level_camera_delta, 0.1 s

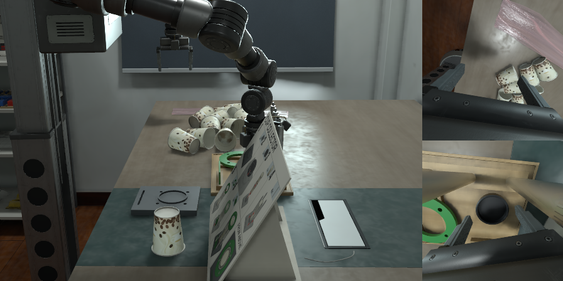R 123 577 1402, 0 100 0, 30 0 -95, 89. L -147 404 2055, 0 100 0, 99 0 12, 110. Base. Camera 625, 0 33 94, 100 1 0

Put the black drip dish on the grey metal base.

R500500500 L506500484500507500500 B500500500
